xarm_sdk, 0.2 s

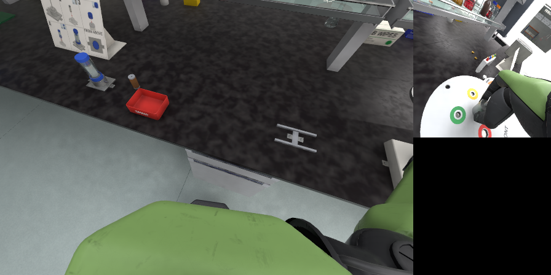R 489 -638 1093, -1 -1 -100, 7 -100 1, 9, tips 15 30 124, 15 62 126, 7 45 62, -10 43 56. Base. Camera 117 6 1405, 48 7 -87, 13 -99 0
arm.set_servo_cartesian([488.6, -637.5, 1092.7, 179.4, 0.5, 3.8])
arm.set_gripper_position(76)
arm.move_thumb(14.9, 30.0, 124.3)
arm.move_index(15.3, 61.8, 125.6)
arm.move_middle(6.6, 45.3, 62.3)
arm.move_ring(-9.8, 42.9, 55.7)
base.move(0.0, 0.0, 0.0)

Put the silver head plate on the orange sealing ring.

arm.set_servo_cartesian([476.4, -665.3, 1108.3, 179.4, 0.6, 2.7])
arm.set_gripper_position(0)
arm.move_thumb(19.1, 66.3, 107.4)
arm.move_index(22.7, 25.5, 105.9)
arm.move_middle(6.6, 45.5, 62.5)
arm.move_ring(-9.8, 42.6, 56.0)
